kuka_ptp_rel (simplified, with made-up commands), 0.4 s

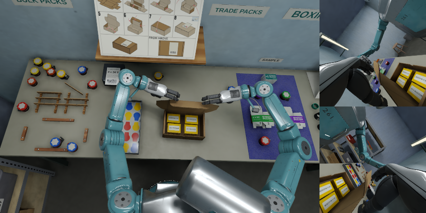R joints 77 45 -54 87 129 -70 -74, 527 -121 234, 13 52 -84, -24 84 48, 80, tips 15 -1 124, 21 94 126, 4 94 125. L joints 67 19 -22 74 100 -94 -71, 550 83 223, 8 -53 -84, 32 82 -48, 80, tips 15 1 125, 21 -94 126, 4 -94 125. Torso joints 250. Base. Camera 120 161 1095, 40 -4 -92, 1 -100 5

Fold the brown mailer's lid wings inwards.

R: PTP_REL {A1 -0.26, A2 -1.48, A3 -0.08, A4 -2.99, A5 -0.37, A6 -0.91, A7 -1.81}
R: GRIP(80.3)
L: PTP_REL {A1 0.02, A2 -0.01, A3 0.01, A4 -0.07, A5 0.00, A6 -0.02, A7 -0.04}
L: GRIP(80.6)
